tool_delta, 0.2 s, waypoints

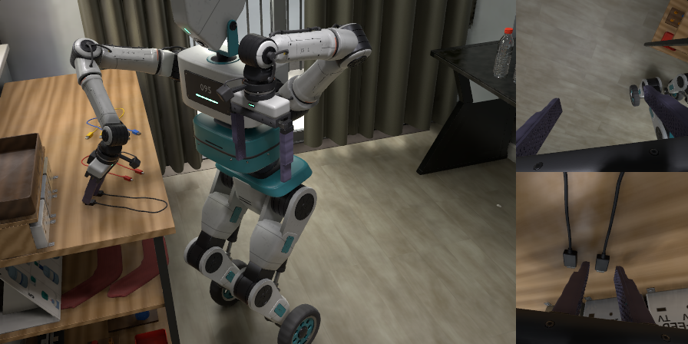R -564 956 1453, -48 87 12, -24 0 -97, 39. L -15 630 1057, 0 100 0, -71 0 71, 128. Base. Camera 991, -2 52 85, 100 4 0

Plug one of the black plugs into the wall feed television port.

R505499514500500500496 L501501500 B500500500
